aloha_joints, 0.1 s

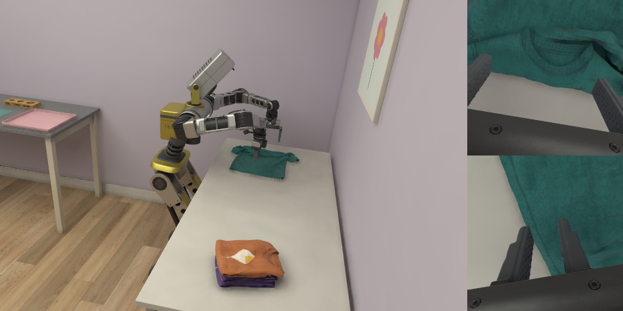R joints 109 6 -112 94 -70 66 -90, 393 43 874, -2 6 -100, 17 98 5, 28. L joints 89 62 -85 104 -89 92 -48, 439 293 900, 3 -3 -100, -100 -1 -3, 109. Torso joints 336. Base. Camera 530 -1844 1735, -13 90 -41, 98 18 8
[1.553, 1.085, -1.487, 1.818, -1.557, 1.600, -0.833, 0.99, 1.896, 0.101, -1.963, 1.633, -1.216, 1.157, -1.572, 0.25, 0.336, 0.000, 0.000, 0.000]

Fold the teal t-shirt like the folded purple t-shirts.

[1.554, 1.090, -1.490, 1.859, -1.558, 1.618, -0.797, 0.99, 1.874, 0.088, -1.986, 1.606, -1.248, 1.171, -1.652, 0.25, 0.336, 0.000, 0.000, 0.000]
